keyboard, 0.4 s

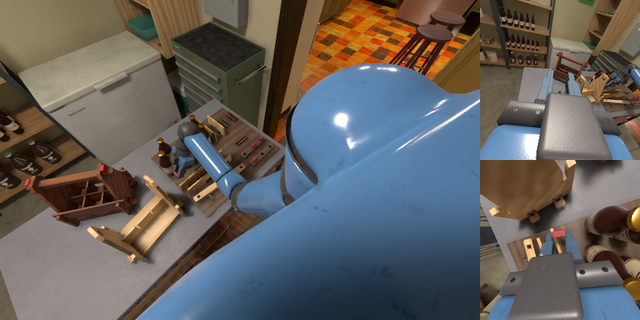R -264 752 413, -35 90 -26, -61 0 79, 24. L -452 433 -194, -53 13 84, 84 -5 54, 26. Base. Camera 878, 0 84 54, 100 0 0

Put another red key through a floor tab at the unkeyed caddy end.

R> a59 f37 s36 q14 x24
